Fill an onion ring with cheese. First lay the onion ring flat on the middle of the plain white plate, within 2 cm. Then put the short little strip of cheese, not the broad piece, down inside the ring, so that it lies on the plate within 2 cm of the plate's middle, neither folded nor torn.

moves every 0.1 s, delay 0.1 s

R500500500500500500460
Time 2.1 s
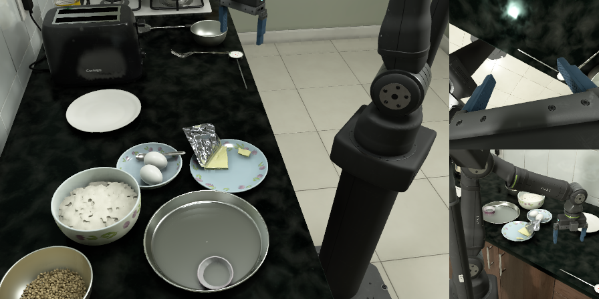C541 R516637522500600500420500560110

R499501492500500500460
R498502480500501500460
R497504465500503500460
R496505454499506499460
R495506447498509499460
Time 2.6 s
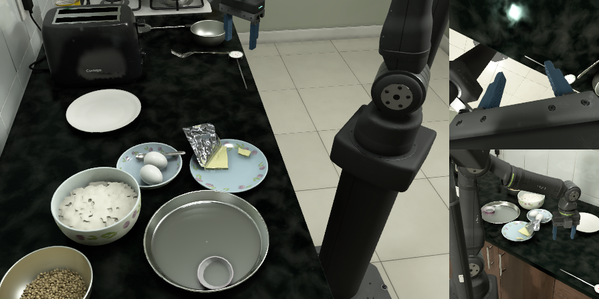C541 R514638509500600500423500564070

R495506445498511499460
R495506445497513499460
R495506445497513499475
R495506446497513499500
R495506445497514499500
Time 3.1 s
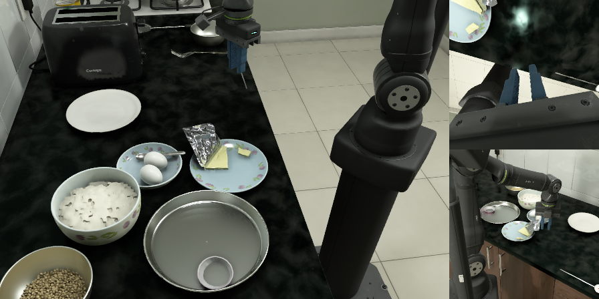C541 R512641483502600497437504578020

R494506445497514499500
R494506444497514500500
R494505444497514500500
R495505446496513500500
R495506445496513500500
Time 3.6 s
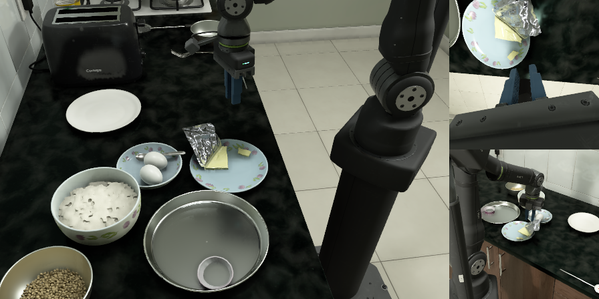C541 R508645451501600492461508592020

R495506445497513500500
R494506445497514500500
R494506446496514500500
R494506446496513500500
R495506445497513500500
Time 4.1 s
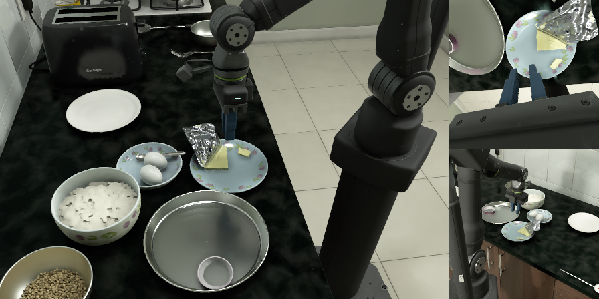C541 R506648422499599487484513598020

R495507446497513501500
R494510446497513501500
R494513448498510501500
R494516447498507501500
R495520451498504500500
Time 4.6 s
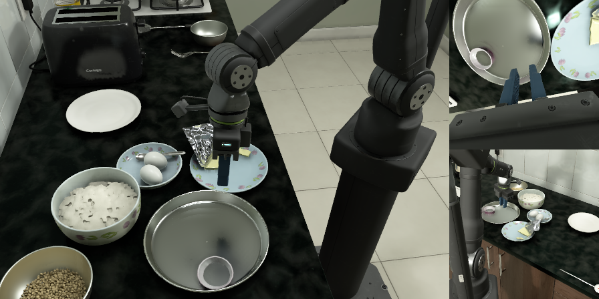C541 R503654394494599484503516599020

R494525454
R495526462
R496522471
R498514484
R499506493
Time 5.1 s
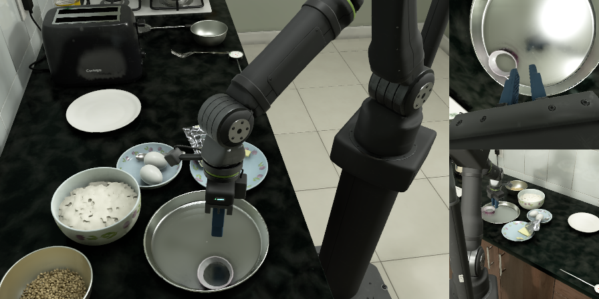C541 R501665376495599484505517598020

hold
hold
R500502499
R500509493
R500517488
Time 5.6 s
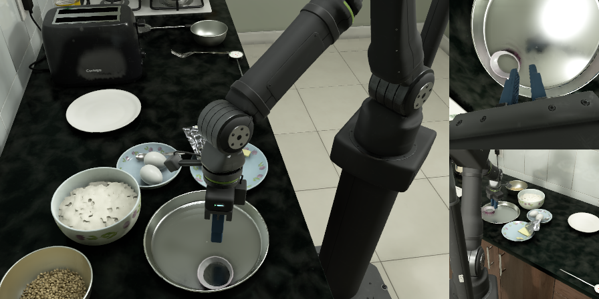C541 R501667374494598483505517598020

R500521488
R500521491
R500518495
R499514497
hold
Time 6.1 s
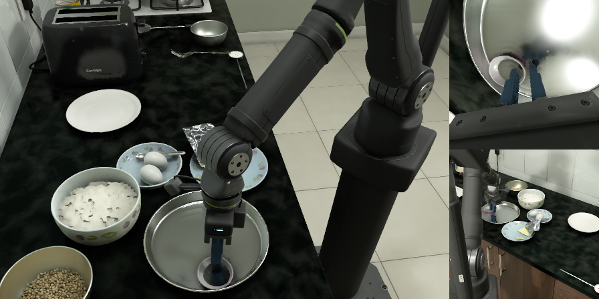C541 R500677370495598483505517598020

R500502500
hold
R500500500
R500500500500500500480
R500500500
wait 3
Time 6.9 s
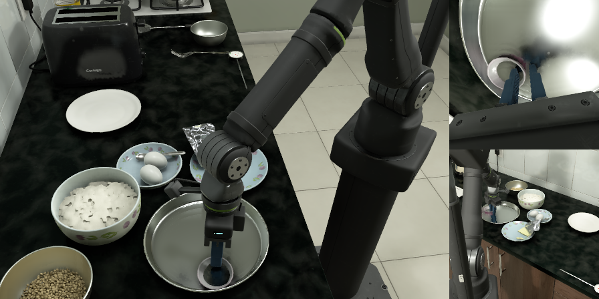C541 R500677370494598483505517598016

hold
hold
hold
R500489501
R499477503
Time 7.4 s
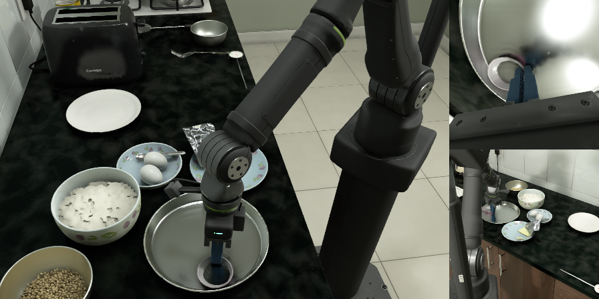C541 R500676370495598483505517598004

R496463508
R493457513500501500500
R488453521500503500500
R484458528501505500500
R479471537501507500500
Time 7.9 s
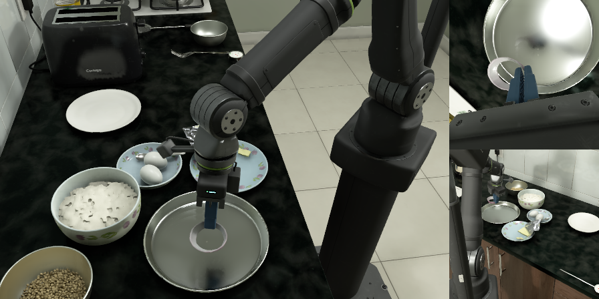C541 R496656378494598483508517598004

R474483543500509500500
R472493546500511500500
R472498547500512500500
R472500548501512500500
R470500550501512500500
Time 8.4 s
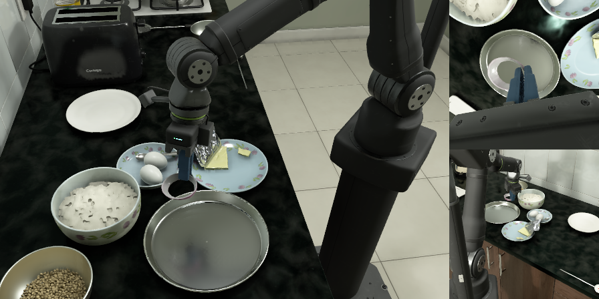C541 R482649404491598485528517595004

R470500549500512500500
R471501548500511500500
R471501549501511501500
R472500547501512501500
R472500548500512500500
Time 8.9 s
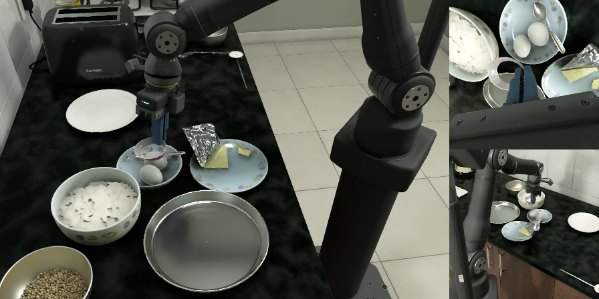C541 R466649430488598487547517586004

R471500549500512500500
R471501549500511500500
R472500547501511500500
R472500548501512500500
R471500549501512501500
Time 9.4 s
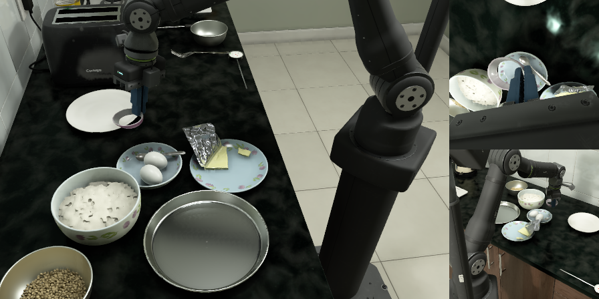C541 R451649456486599490565517574004

R471501549500511501500
R471502549500511500500
R471508548500509500500
R472515545500506500500
R475525539501504501500
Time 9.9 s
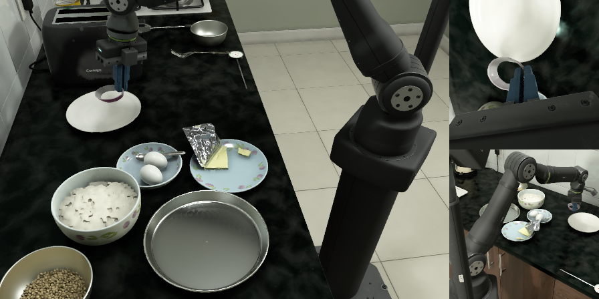C541 R436653481484598492576517562004

R479533533
R484533525
R489526517
R495513507
R499504502500500500500
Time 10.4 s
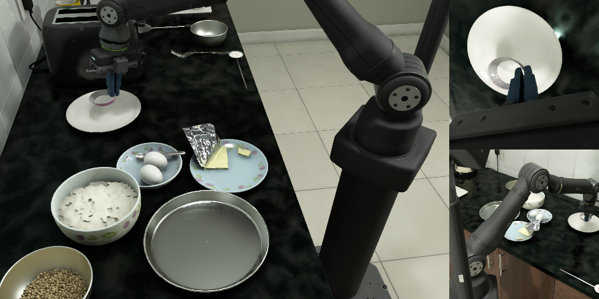C541 R429666493484598494577517561004

R500499500
hold
R500501500
R501508500
R501516500
R500518500
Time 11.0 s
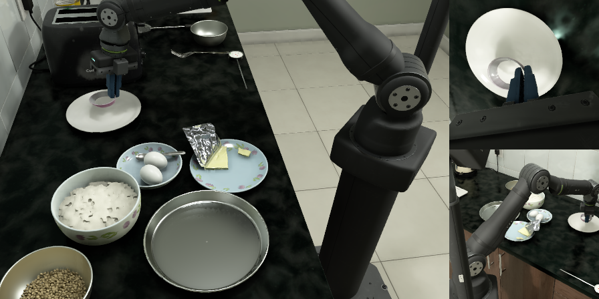C541 R429669493484598494577517561004

R499516499
R498513499
R498510499
R499506500
hold
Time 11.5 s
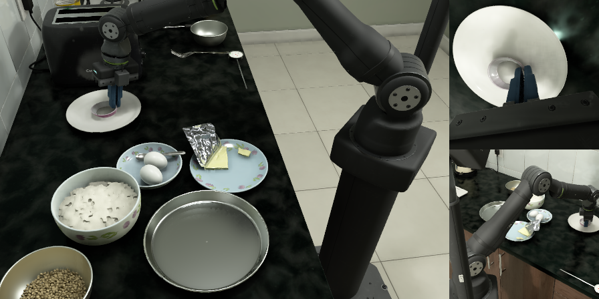C541 R428676493484598494577517561004

hold
hold
R500500500500500500519
hold
hold
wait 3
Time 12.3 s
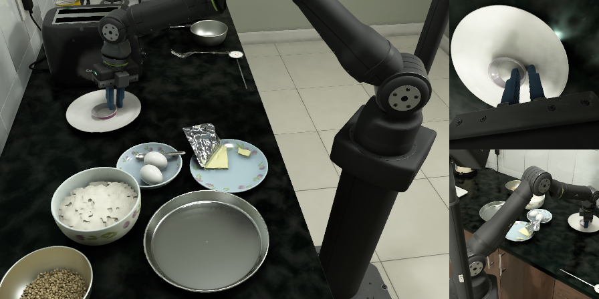C541 R428676493484598494577517561023

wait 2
R502491500
R505479500
R510467498
R515459494
R524458488501498498500
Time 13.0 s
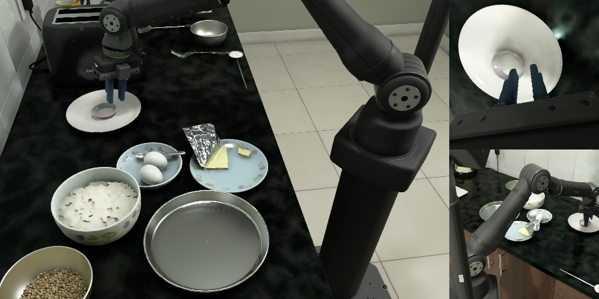C541 R431666492483598494577517561023

R532463483502496496500
R540476478503495495500
R545487474503494494500
R548495472504493493500
R548499473505493492500
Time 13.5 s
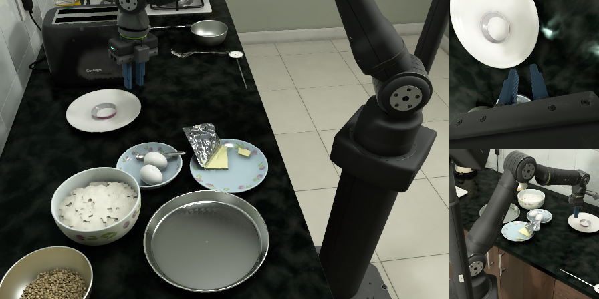C541 R451652481491600497573509568023

R549500472505494493500
R549500472504494493500
R549500472504493493500
R549500472505493493500
R548500473505493494500
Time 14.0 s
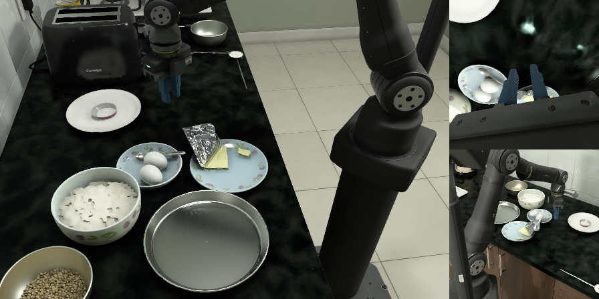C541 R476652466503600505564494576023

R548501473505493494500
R547504474505494494500
R546509474505495494500
R544517477503497496500
R540523479502498498500
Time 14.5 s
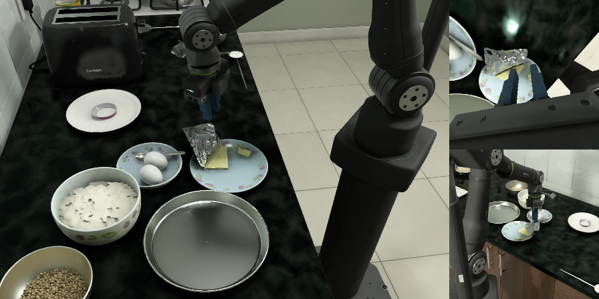C541 R501655452511598516554481582023

R531523485
R520519491
R510511496
R503505498
hold
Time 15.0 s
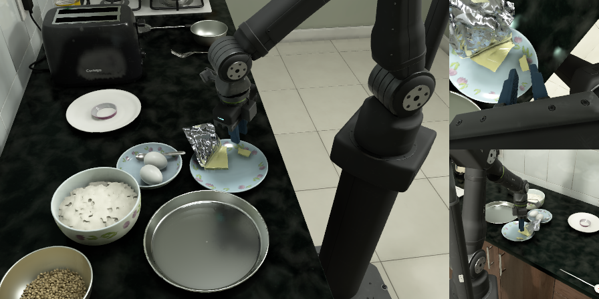C541 R513664446512598517553479582023

R500500500
R501501500
R504511499
R507521498500501500500
R507524500
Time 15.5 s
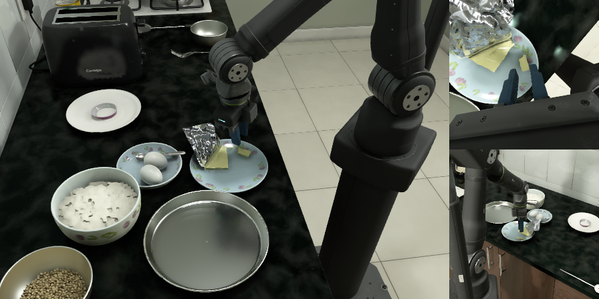C541 R514667446512598517553479582023

R505521502
R502516502
R501511501499500500500
R500507499497500501500
R499503495494500503500
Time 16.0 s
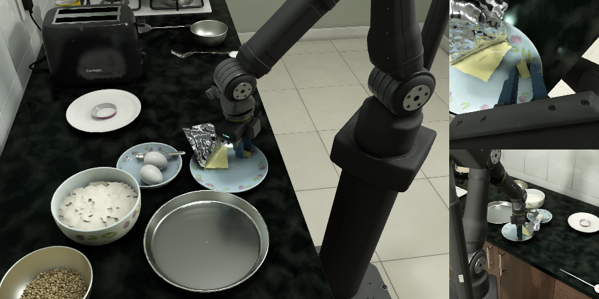C541 R516676447512598516554480582023

R498501492492500505500
R497502489491500506500
R497502488492500506500
R497501488494500505500
R498501490496500503500
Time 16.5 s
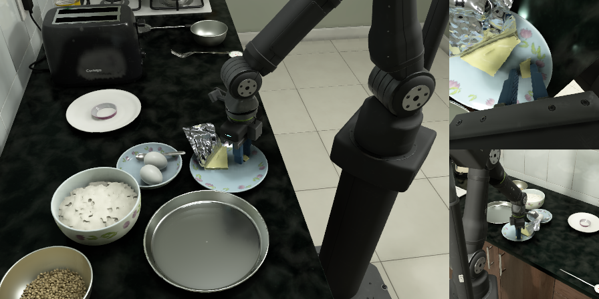C541 R515677442503600502555496583023

R498501494
R498501498
R499501502501500500500
R500501503
hold
